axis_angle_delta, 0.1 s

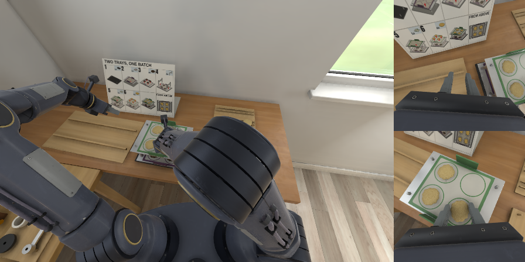R 411 119 134, 49 17 -85, 33 -94 1, 45. L 558 380 196, 43 -26 -87, -52 -86 0, 28. Base. Camera 46 2 719, 60 -1 -80, -1 -100 0

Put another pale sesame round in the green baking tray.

right position: -0.2 0.2 -0.2; rotation: 0.53 0.64 0.56 0.9; gripper: 4.4
left position: 0.0 0.0 0.0
base: 0.0 0.0 0.0
